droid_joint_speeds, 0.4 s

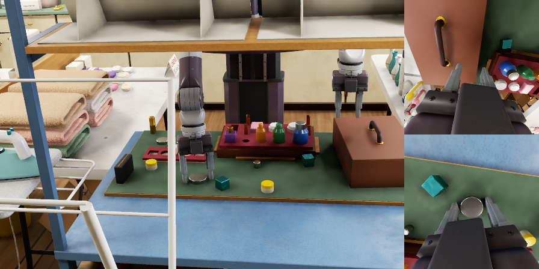R joints -8 90 2 38 3 41 -13, 640 -101 27, 16 5 -99, 32 -95 0, 64. L joints 18 46 9 95 0 29 -19, 466 322 158, 0 0 -100, -1 -100 0, 45. Torso joints 837. Base. Camera 1955 171 750, -90 -17 -40, -16 98 -6

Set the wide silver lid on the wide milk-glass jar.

[0.00, 0.00, 0.00, 0.00, 0.00, 0.00, 0.00, 0.60, 0.00, 0.00, 0.00, 0.00, 0.00, 0.00, 0.00, 0.52, 0.000, 0.000, 0.000, 0.000]
